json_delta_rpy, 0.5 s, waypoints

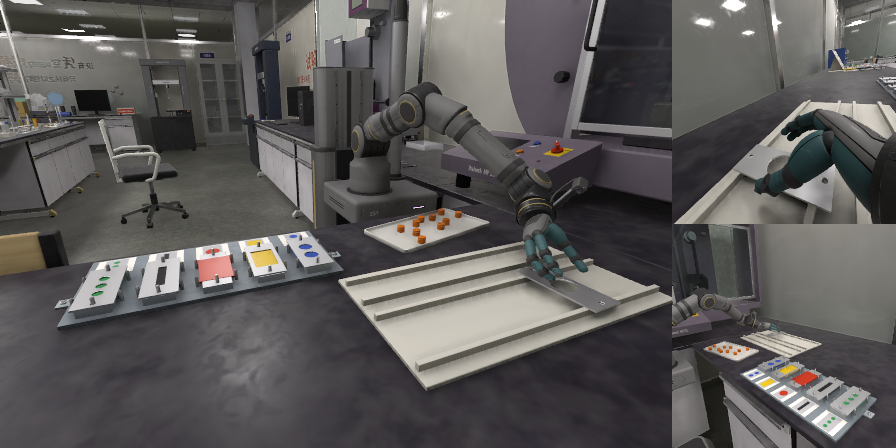R 721 21 848, 82 3 -57, 12 -98 13, 67, tips 13 -1 104, 18 79 105, 4 79 105. Base. Camera 1048 -503 1112, -87 34 -35, 37 93 -1

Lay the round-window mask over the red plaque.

{"arm": {"position": {"x": 0.0, "y": -0.4, "z": -21.7}, "rotation": {"roll": 0.7, "pitch": 0.1, "yaw": 0.0}, "thumb": {"thumb_x": 0.1, "thumb_y": 0.1, "thumb_z": 0.0}, "index": {"index_x": -0.1, "index_y": 0.1, "index_z": 0.0}, "middle": {"middle_x": 0.3, "middle_y": 0.5, "middle_z": 0.0}}, "base": {"forward": 0.0, "left": -0.1, "turn_left": 0.0}}
